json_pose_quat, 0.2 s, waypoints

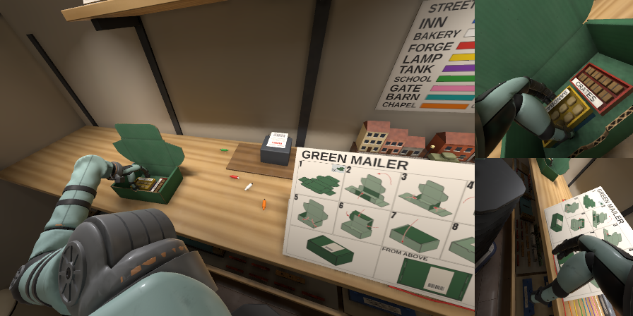R 341 -203 997, 0 0 -100, 18 98 0, 70, tips 13 -2 105, 18 81 105, 3 81 105. L 61 718 882, 4 -5 -100, -78 -62 0, 49, tips 12 -6 105, 17 -68 105, 3 -68 105. Base. Head 52 35. Camera 115 70 1372, 42 64 -64, 78 -62 -10
{"right": {"position": [0.341, -0.203, 0.997], "rotation": [0.001, 0.088, 0.996, -0.001], "gripper": 0.070, "thumb": [0.013, -0.002, 0.105], "index": [0.018, 0.081, 0.105], "middle": [0.003, 0.081, 0.105]}, "left": {"position": [0.061, 0.718, 0.882], "rotation": [0.015, 0.900, -0.435, 0.031], "gripper": 0.049, "thumb": [0.012, -0.006, 0.105], "index": [0.017, -0.068, 0.105], "middle": [0.003, -0.068, 0.105]}, "base": [0.000, 0.000, 0.000], "head": [0.902, 0.618]}

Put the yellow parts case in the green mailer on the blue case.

{"right": {"thumb": [0.013, -0.002, 0.104]}, "left": {"rotation": [0.014, 0.900, -0.434, 0.031], "gripper": 0.052, "thumb": [0.012, -0.005, 0.105], "index": [0.017, -0.070, 0.105], "middle": [0.003, -0.070, 0.105]}}
